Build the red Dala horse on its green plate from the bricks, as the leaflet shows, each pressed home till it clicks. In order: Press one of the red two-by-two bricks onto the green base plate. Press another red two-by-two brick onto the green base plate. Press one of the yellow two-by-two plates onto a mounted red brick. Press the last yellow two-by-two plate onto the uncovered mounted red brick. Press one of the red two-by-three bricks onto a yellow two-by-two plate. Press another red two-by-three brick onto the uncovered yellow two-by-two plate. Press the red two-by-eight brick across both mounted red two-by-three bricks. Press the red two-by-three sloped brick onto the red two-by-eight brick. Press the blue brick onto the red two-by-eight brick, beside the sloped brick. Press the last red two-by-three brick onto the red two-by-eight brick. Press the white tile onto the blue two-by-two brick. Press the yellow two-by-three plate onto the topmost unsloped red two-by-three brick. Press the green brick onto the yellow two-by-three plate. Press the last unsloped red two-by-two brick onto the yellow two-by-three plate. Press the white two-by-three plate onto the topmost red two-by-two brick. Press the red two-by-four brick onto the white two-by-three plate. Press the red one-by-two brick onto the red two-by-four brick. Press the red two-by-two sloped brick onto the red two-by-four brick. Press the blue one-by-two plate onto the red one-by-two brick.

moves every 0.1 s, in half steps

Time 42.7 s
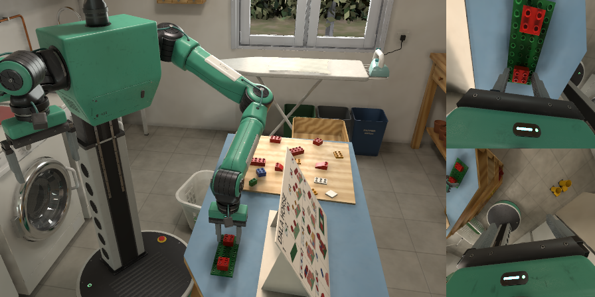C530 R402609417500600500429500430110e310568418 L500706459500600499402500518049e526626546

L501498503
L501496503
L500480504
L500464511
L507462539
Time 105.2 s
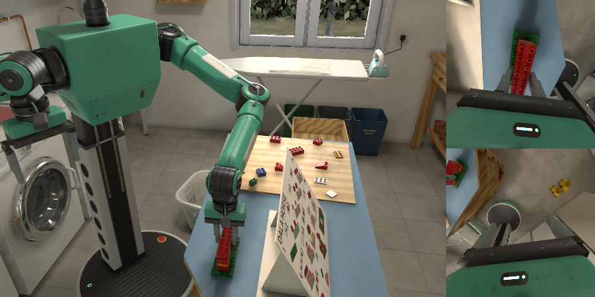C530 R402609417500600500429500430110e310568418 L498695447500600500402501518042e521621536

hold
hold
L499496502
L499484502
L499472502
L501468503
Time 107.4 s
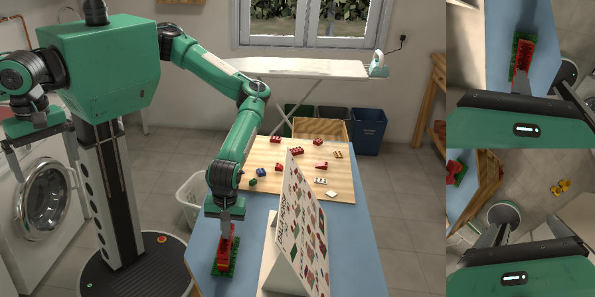C530 R402609418500600500429500430110e310568418 L498690447501600499402501518000e522618536

L500530504
L500534504
L500538504
L500538504
hold
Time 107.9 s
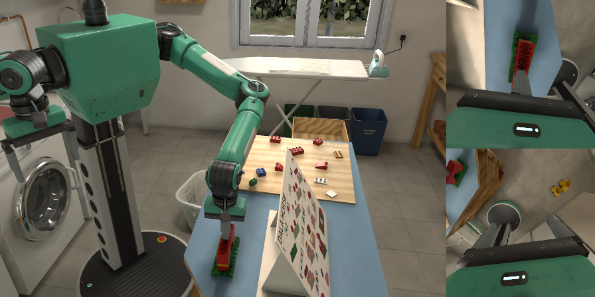C530 R402609418500600500429500430110e310568418 L498691447500600499402501518000e522619536

hold
L500516504
L500498504
L500486504
L500476506500500500540
L501468515500500500540
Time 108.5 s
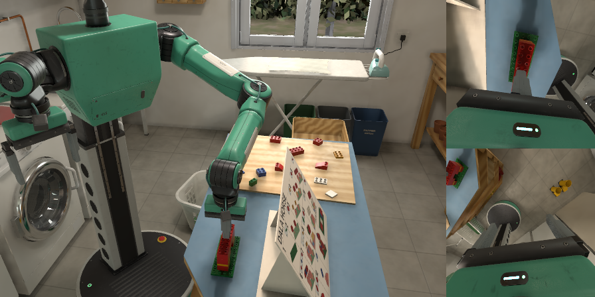C530 R402609417500600500429500430110e310568418 L498689447500600500402500518000e523618536

L502470529498500499540
L509480555498500499521
L515490580500502500500
L521496604502512501500
L523498620502522501500
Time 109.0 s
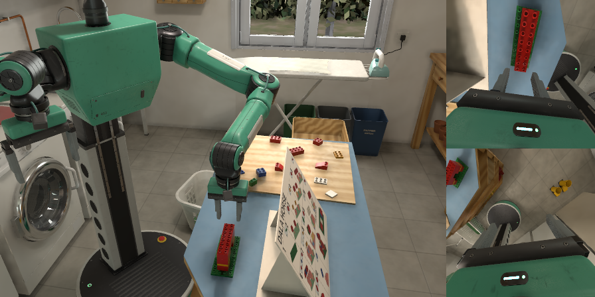C530 R402609417500600500429500430110e310568418 L501684463501600500402501521048e532615551

L527500628499532502500
L527502626499536502500
L530504625502540501500
L530504625502544501500
L532504625502546501500
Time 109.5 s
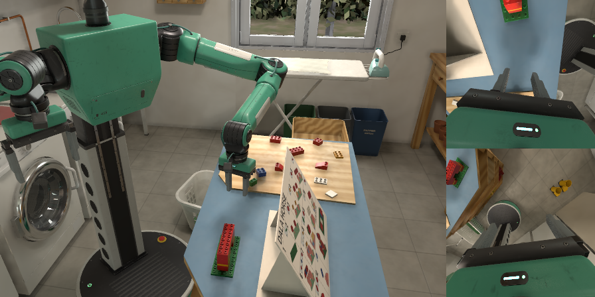C530 R402609417500600500429500430110e310568418 L509685496500600499415501553048e543612582

L532504625502548501500e512468616
L535504622502550501500
L543504619502552501500
L560504608502554501500
L577506597502554501500
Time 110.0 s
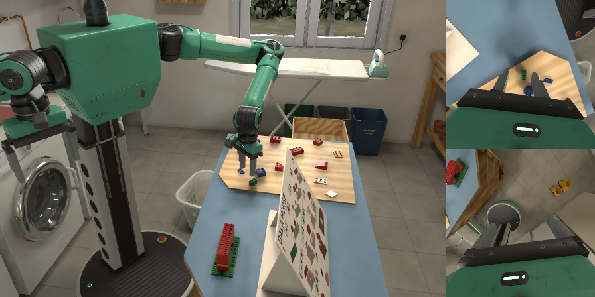C530 R402609417500600500429500430110e310568418 L518686525500600500444500583048e543603614

L594506578502552501500
L605508563500552500500
L611508552500550500500e489476541
L615508547502548501500
L615506546502546501500
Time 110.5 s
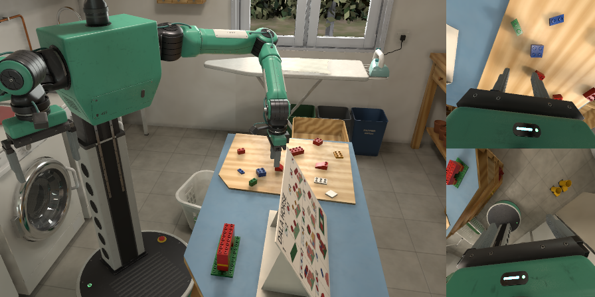C530 R402609417500600500429500430110e310568418 L549689545500600500493500600048e539597630

L613508547500544500500
L613508547500542500500
L613506547501536498500
L615508546501530498500
L612510544500524500500
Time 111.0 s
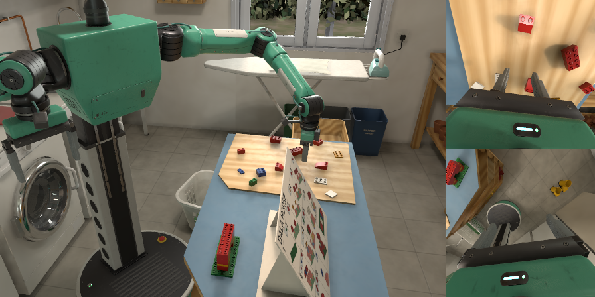C530 R402609418500600500429500430110e310568418 L580691557500600500528500596048e538597631

L593516537e512506468
L570522531501504498500e509510469
L543524516
L518522509
L504514501
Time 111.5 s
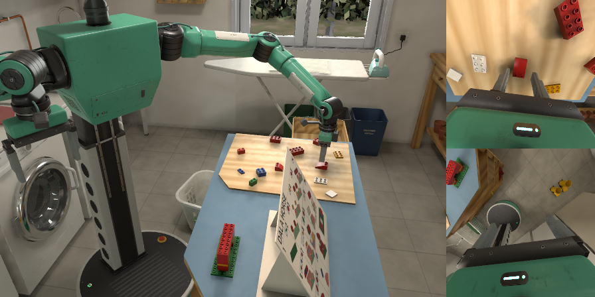C530 R402609418500600500429500430110e310568418 L597697564499600500534500594048e540600625

hold
hold
hold
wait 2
L496498499
hold
